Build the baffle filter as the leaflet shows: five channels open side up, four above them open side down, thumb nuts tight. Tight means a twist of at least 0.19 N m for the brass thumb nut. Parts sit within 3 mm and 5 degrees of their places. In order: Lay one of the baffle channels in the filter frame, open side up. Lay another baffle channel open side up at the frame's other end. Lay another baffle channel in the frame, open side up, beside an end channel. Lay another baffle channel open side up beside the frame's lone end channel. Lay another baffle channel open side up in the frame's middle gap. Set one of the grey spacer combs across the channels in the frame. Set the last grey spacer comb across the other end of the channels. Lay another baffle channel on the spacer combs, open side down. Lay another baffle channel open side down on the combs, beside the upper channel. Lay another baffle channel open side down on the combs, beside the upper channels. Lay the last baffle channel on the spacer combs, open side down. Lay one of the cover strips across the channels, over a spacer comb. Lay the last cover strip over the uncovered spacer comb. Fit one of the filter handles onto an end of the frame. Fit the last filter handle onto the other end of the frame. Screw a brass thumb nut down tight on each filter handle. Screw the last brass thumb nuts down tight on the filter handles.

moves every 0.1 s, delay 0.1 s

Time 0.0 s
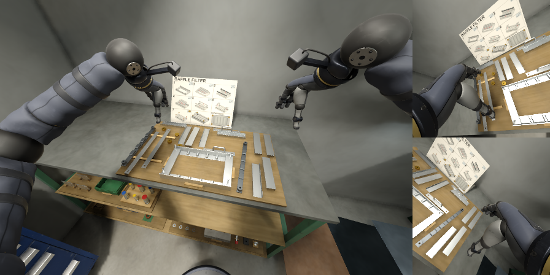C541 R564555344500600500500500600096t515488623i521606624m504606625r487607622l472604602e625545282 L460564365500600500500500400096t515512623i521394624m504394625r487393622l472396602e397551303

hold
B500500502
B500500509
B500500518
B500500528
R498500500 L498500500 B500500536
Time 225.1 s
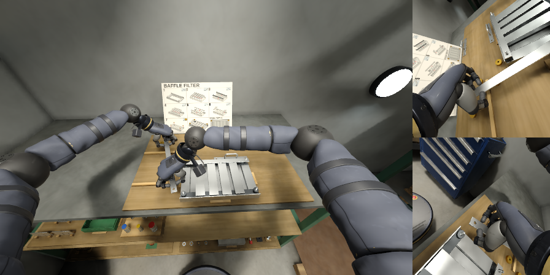C541 R476617319500600501408500461008t518530607i518562609m506544567r490542559l479541553e576562315 L455617370499600500408499460008t517471607i518438608m506457566r490459558l479459553e389565295

R557499493499475500500t501511494i502488493m500501498r500500498l500501499 L517499468500476499500m500499498r500499498l500499499
R558499495500475499500 L520499465500475499500
R558499496500474499500t501512494i503486493m500501498r500501498l500501499 L522499462500474499500
R558500499499472500500e527498488 L525499459499473500500
R557500501499471500500 L527500456499471500500i503513493m500499499r500498499l500500499
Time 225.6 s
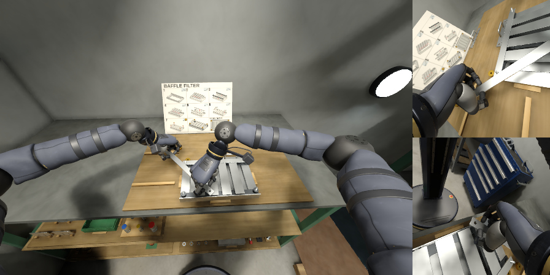C541 R507616316500600501436500423009t518530607i518562609m506545564r490542557l478542552e594564308 L465616351499600500436500423008t517470607i518438608m506456563r490458556l478458552e382562289

R556500503500471499500 L530500455500470500500
R553500504500471499500 L532500454500471500500
R548500504499472499500e512496493 L533499455500473500500
R541500505499474499500e509494495 L532500459499475500500
R532503505500479499500e505497497 L527502466499479500500
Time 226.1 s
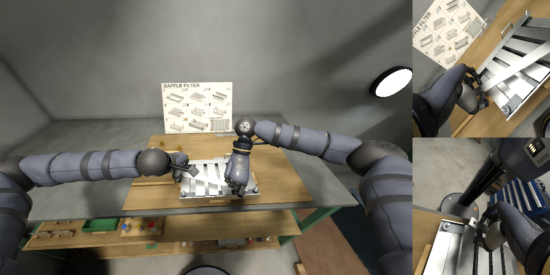C541 R535616317500600500483500401009t519530608i519561609m506545563r490543556l478542552e603562304 L481616327500600501483501401009t518471608i519439608m506455562r490457555l478458551e398569302

R523505503500484500500e503499498 L521505474500484501500
R514506502500489500500 L513506483500490501500
R508505501500494499500 L508506490499494501500
L503503495
hold
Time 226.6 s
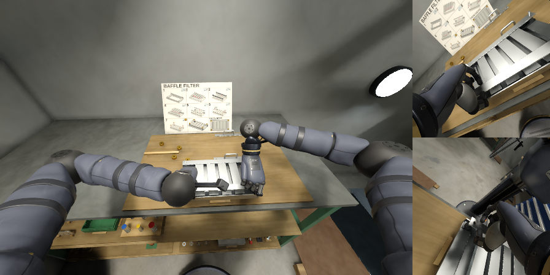C541 R544619319500600500505500400009t519530608i519561609m506545563r490543556l478542552e604562303 L489619317500600500505500400009t518471608i519439608m506455562r490457555l478458551e412574308

hold
hold
L500498500e501496501
R500499499500500501500 L500497500500500501500e501492503
L500498499e502489504
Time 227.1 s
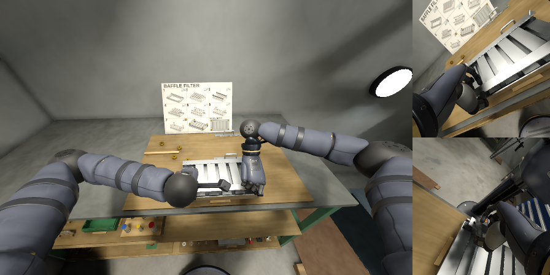C541 R544619319500600500505500400009t519530608i519561609m506545563r490543556l478542552e604562303 L489618316499600500505500400009t518470608i519439608m506455562r490457555l478458551e412573309

R500501499 L500500499e501490503
R500503500 L500502499e501495501
R500505500 L499504500e500497500
R499505500 L499506500e500502499
R500505499 L500505500e500504499
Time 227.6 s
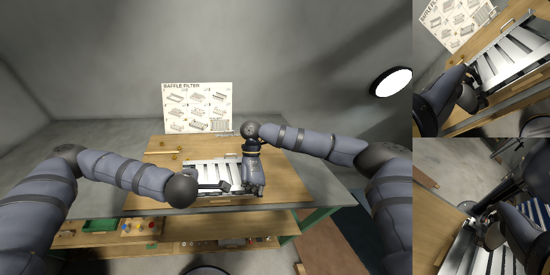C541 R544620319500600500505500400009t518530608i519561609m506545563r490543556l478542552e604563303 L489620316499600500505500400009t518470608i519439608m506455562r490457555l478458551e412570309

R500504499 L500505500e501503499
R500504500 L500505499
R500505500 L500505499
R500505500 L500504500
R500505500 L500505500
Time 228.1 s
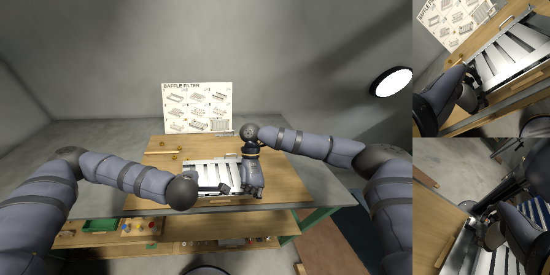C541 R544623318500600500505500400009t519530608i519561609m506545563r490543556l478542552e604564302 L489623316499600500505500400009t518470608i519439608m506455562r490457555l478458551e412572309

R500505500 L500505500
R499504499 L500504500
hold
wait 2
R500500500t500507497i500493497 Lt500493497i500507497
Rt499500500i500499500 L500498499t501500500i500501500
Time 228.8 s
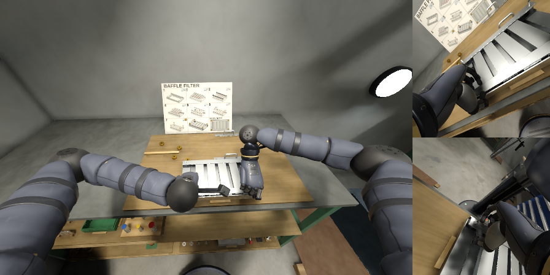C541 R544625318500600500505500400009t519529608i519561609m506545563r490543556l478542552e604565302 L489625316499600500505500400009t518470608i519438608m506455562r490457555l478458551e412573309

Rt500498500i500501500 Lt500502500i500498500
R500499500t500496501i500503500 L500498500t500504501i500497500
Rt500495500i500505500 Lt499507501i499492500m500501502r500501502l500501501
R500497500t499493499i499509499m500499503r500499502l500499502 L500498500t499505499i498492499m500501506r500502504l500501503
R500493500t499497498m500499506r500497503l500500503 L500496500r500504505l501502506
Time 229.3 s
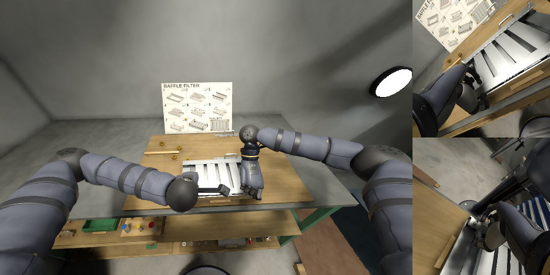C541 R544624318499600500505500400017t518524608i519566609m506545564r490542557l478541552e604565302 L489624316499600500505500400018t517476608i518432608m506456564r490458557l478459552e412573309

R500488499i498504499r500498506l500498505 L500493500m500500506r500502506
R500482499m500500506r500500504l500500503 L500489499m500500506r500501504l501500502
R500479500m500499505r500500503 L500487499r500501503l500500502
R500483500r500500502l500500502 L500489500m500501504r500500502
R500489500m500500502r500500502 L500493500r500500502
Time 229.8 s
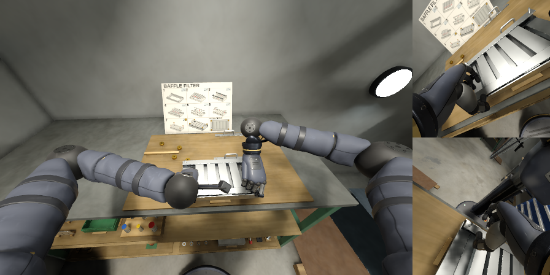C541 R544616318499600500505500400019t517523606i517570608m506543573r490540563l478541556e604561303 L489618316499600500505500400019t517477607i517429608m506456573r490461564l478461557e412570309

Rm500500501r500500502 Ll500500502
Rr500500502l501500501 Lr500500502
R500500500r500500502
Ll501500501
Rr500500501l500499501
Lt500502503i499497506m500500504
Lt501510513i500486515m499498520
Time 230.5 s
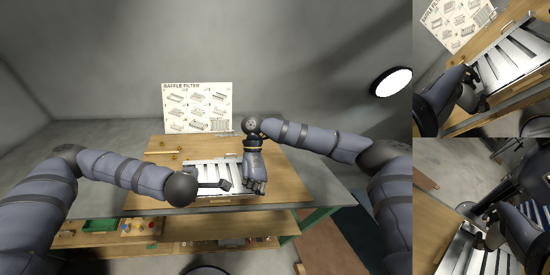C541 R544614318499600500505500400019t517523606i517570608m506543574r490540566l478539559e604561302 L489618316499600500505500400020t517478607i517429609m506457575r490460566l479461560e412570309

Lt502522517i503473517m498478542
Lt498529513i506472510m500445545
Lt499524505i505481502m501446531
Lt498513499i504492499m502459510
Lt499506498i502497499m501481500
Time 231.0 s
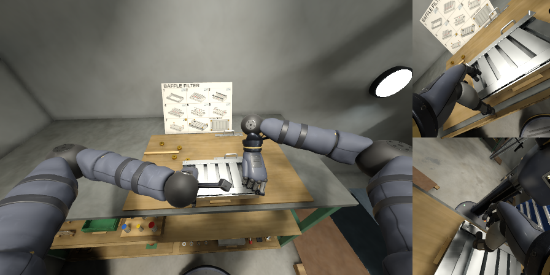C541 R544614318499600500505500400019t517523606i517570608m506543574r490540566l478539559e604561303 L489618316499600500505500400096t517509624i522395624m506400626r490460566l479461560e412570309

hold
Li501499500
Lt499501500
Rt500499504i500504506m500500505
Rt500490514i501515515m499501521
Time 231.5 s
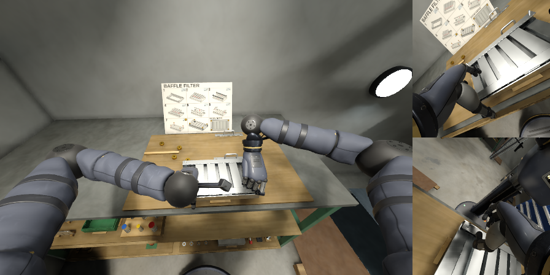C541 R544614318499600500505500400019t517523607i517571609m506543575r490540566l478539559e604561303 L489618316499600500505500400096t515512623i524394624m506394625r490460566l479461560e412570309

Rt500478517i502527516m498522542
Rt499469512i506526510m500555545
Rt498474504i506519502m501554530
Rm502541510
Rm501519500
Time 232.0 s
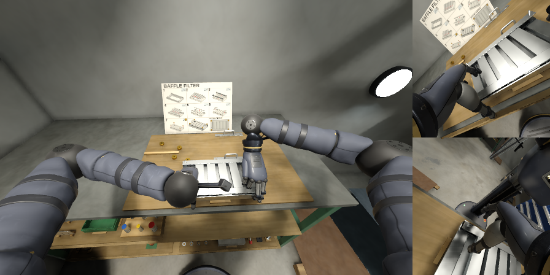C541 R544614318499600500505500400096t516489623i523604624m506597626r490540566l478539559e604561303 L489618316499600500505500400096t515512623i524394624m506394625r490460566l479461560e412570309

Ri501501500
hold
Rt500504501i500493501m500496500 L500499501t500491501i500504501m500505500
R502497503500503500500t500511501i500489501m500488500 L503498503t500483501i500512501m500512500
R505494508500508500500t500514501i500487500 L506496507t500484501i500512501m500512500
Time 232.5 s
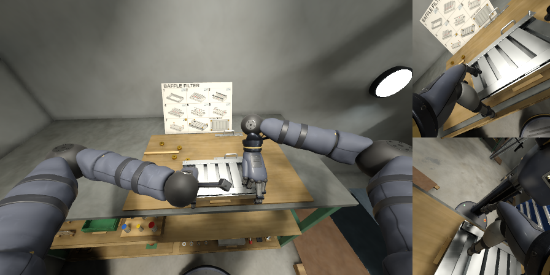C541 R544614319500600500503500400093t516492624i523599626m506601625r490540566l478539559e605561302 L490617317499600500505500400090t515504624i524399626m506399625r490460566l479461560e413570310

R510492515500515500500t499513500i500489500m500488500e508493495 L513494515t500487500i500512500m500512500e510491506
R514490522500521500500t499512500i500488500m500488500 L519493522t500486500i500511500m500512500
R517488527500526500500t500513500i500487500m500488500 L523493526t500485500i500511500m500512500
R518488529500528500500t500514500i500488500m500488500 L525495528t500485500i500511500m500512500
R518489529500529500500t500512500i500488500m500488500 L525496530t500489500i500511500m500512500
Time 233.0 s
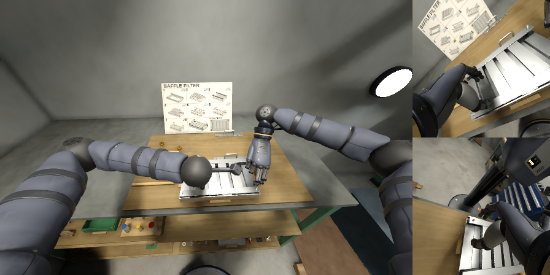C541 R552608331500600500463500407053t515513624i523579625m506582625r490540566l478539559e610558299 L500614329499600500505500400049t515482624i524418626m506418625r490460566l479461560e421566313

R517490528501529500500t500510500i500488500m500488500e509495493 L525496530t500491500i500512500m500512500
R518491528501529500500t500509500i500488500m500488500e508494494 L525497529t500492500i500513500m500512500
R518492529500529500500t500509500i500495500m500494500e507494494 L526498529t500501500i500502500m500501500
R518494529500528500500t500503500i500496500m500494500 L526500530t501493498i500504499m500504499r500499499l500500499
R518496529501528500500t500503500m500496500 L525502530t501500500i500502500m500502500r500499500l500501500
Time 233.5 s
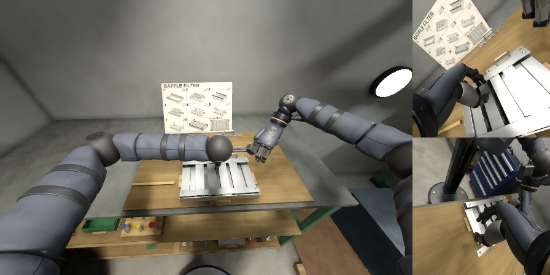C541 R562603347500600500420499440026t515526624i523566625m506568626r490540566l478539559e613555296 L514613345498600499505499400029t515473624i524430626m506430625r490460566l479461559e435565316

R518498529501529500500m500498500 L525503529501500499500t501492499i499507499m500506499r500499499l500500499e525499502
R518500529500529500500t501509498i500495499m500496498r500500498l501500499 L525504529t501488497i499509498m500507498r500500497l500500497e525498501
R518501528500529500500t500503499i500498499m500498499r499500500l501500500 L524504528501501499500t500501500i500501500m500500501r499500500l500500501e525500500
R518502528501528499500t501508498i500496499m500496499r500500498l501500499 L522505526t500496499i500502500m500503500r499500500l501500500e525502499
R517503528501527499500t499498501i500502501m500501501r500500501l500500501 L518505522t499507502i501497501m500499501r500500502l500500502e523501499
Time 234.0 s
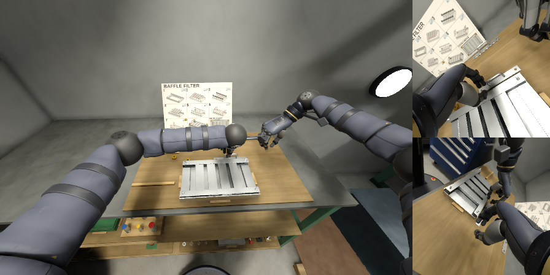C541 R572604363500600500400500490015t515532623i523562625m506563624r490540565l479539559e615556293 L527616360499600499504499400016t516467623i523437625m506435625r490460565l479461559e449565317

R515504526500526500500m500502501 L514505517t500498500i500501500m500502499
R513504521500522500500 L509504511t499505502i500499501m500499501
R510503516501517500500i500501500 L505503507
R506501511501511499500t500499500 Lm500499501
R504500507501506499500
